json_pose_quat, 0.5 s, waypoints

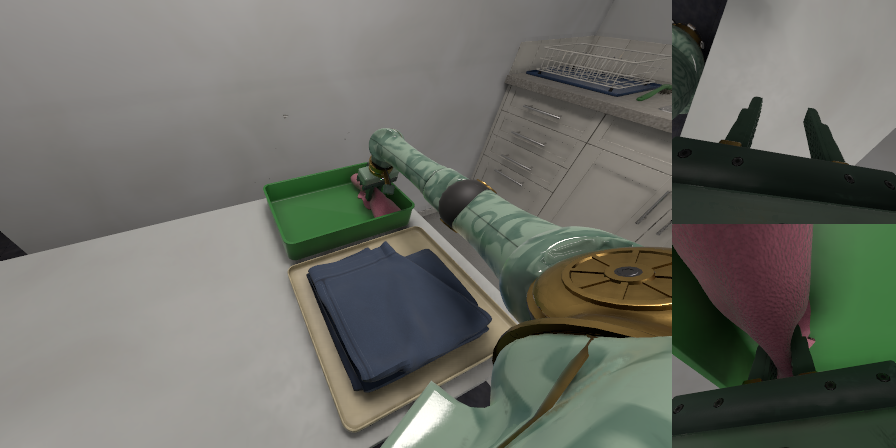R 607 -599 27, 25 -13 -96, 32 94 -4, 15. L 426 246 193, 26 0 -97, 97 0 26, 49. Base. Head -42 42. Camera 174 -56 524, 55 -50 -67, -67 -74 0
{"right": {"position": [0.607, -0.599, 0.027], "rotation": [0.135, 0.160, 0.977, -0.045], "gripper": 0.015}, "left": {"position": [0.426, 0.246, 0.193], "rotation": [0.092, 0.699, 0.703, 0.094], "gripper": 0.049}, "base": [0.000, 0.000, 0.000], "head": [-0.732, 0.735]}

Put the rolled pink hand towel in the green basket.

{"right": {"position": [0.605, -0.565, 0.161], "rotation": [0.135, 0.131, 0.981, -0.051], "gripper": 0.010}, "left": {"position": [0.426, 0.245, 0.193]}, "head": [-0.731, 0.735]}
